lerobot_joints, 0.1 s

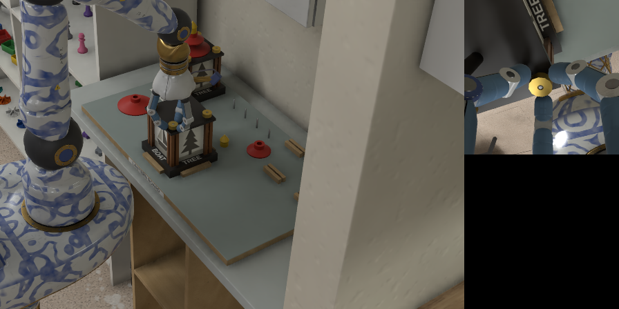R joints 0 -3 4 133 3 48 149, 360 35 158, 4 4 -100, -83 -55 -6, 24, tips 0 -20 147, 17 6 146, -18 13 147. Torso joints 549. Base. Camera -397 -1144 1173, 49 62 -62, 81 -58 5
{"j1.pos": -0.4, "j2.pos": -3.1, "j3.pos": 4.2, "j4.pos": 132.8, "j5.pos": 3.3, "j6.pos": 47.8, "j7.pos": 148.8, "grip.pos": 17, "thumb_x.pos": 0.0, "thumb_y.pos": -19.6, "thumb_z.pos": 146.8, "index_x.pos": 16.9, "index_y.pos": 6.1, "index_z.pos": 145.7, "middle_x.pos": -18.1, "middle_y.pos": 12.6, "middle_z.pos": 146.6, "t1.pos": 549.2, "forward.pos": 0.0, "left.pos": 0.0, "turn_left.pos": 0.0}

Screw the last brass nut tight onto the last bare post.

{"j1.pos": -0.4, "j2.pos": -3.2, "j3.pos": 4.2, "j4.pos": 132.8, "j5.pos": 3.3, "j6.pos": 47.8, "j7.pos": 148.8, "grip.pos": 19, "thumb_x.pos": 0.0, "thumb_y.pos": -21.0, "thumb_z.pos": 146.8, "index_x.pos": 18.3, "index_y.pos": 9.4, "index_z.pos": 146.7, "middle_x.pos": -19.4, "middle_y.pos": 12.4, "middle_z.pos": 146.6, "t1.pos": 549.2, "forward.pos": 0.0, "left.pos": 0.0, "turn_left.pos": 0.0}
